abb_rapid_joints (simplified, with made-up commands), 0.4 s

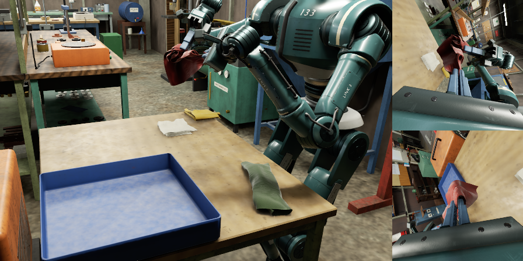R joints 58 48 -38 135 60 -85 104, 445 -127 339, 64 41 -65, -30 -65 -70, 6. L joints 37 15 -15 111 89 -86 21, 427 12 339, 0 -95 -31, -59 -25 77, 2. Torso joints 434. Base. Camera 873 958 518, -37 -85 -37, -92 40 2
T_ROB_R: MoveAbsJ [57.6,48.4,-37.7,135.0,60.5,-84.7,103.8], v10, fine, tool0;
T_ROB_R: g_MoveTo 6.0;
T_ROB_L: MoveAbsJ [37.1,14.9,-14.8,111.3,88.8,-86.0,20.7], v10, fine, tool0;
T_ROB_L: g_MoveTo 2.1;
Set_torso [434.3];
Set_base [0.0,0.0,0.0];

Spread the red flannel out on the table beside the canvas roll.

T_ROB_R: MoveAbsJ [54.2,48.6,-39.6,136.4,56.2,-83.0,104.6], v60, fine, tool0;
T_ROB_R: g_MoveTo 5.3;
T_ROB_L: MoveAbsJ [44.2,15.2,-15.6,111.3,89.5,-90.2,1.6], v80, fine, tool0;
T_ROB_L: g_MoveTo 3.0;
Set_base [0.2,0.0,0.0];
